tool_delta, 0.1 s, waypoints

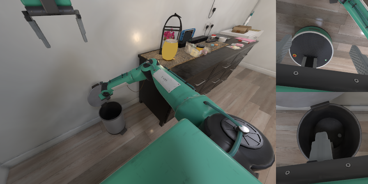R -300 643 575, -31 90 30, 71 1 70, 0. L -259 99 372, 0 100 0, 83 0 56, 110. Camera 1169, 0 69 72, 100 0 0

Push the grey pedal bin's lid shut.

R584492441501507495500 L500500500500500500500
